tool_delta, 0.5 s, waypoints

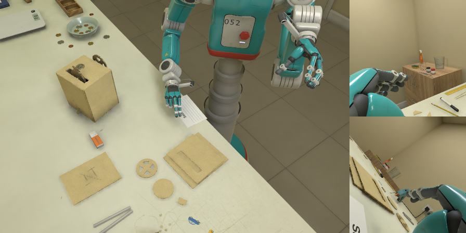R 5 704 597, 6 71 -70, 6 -70 -71, 63, tips 9 -4 82, 15 69 82, 4 70 83, -6 26 43, -14 26 39. L 242 406 444, -59 53 -60, -46 38 80, 63, tips 10 8 81, 14 -69 82, 3 -70 83, -8 -70 80, -19 -69 68. Camera 738, 0 77 64, 100 0 0

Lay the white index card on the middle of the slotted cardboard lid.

R509496497500500500500t505491497i499502499m500499500r500500500l500500500 L500500500
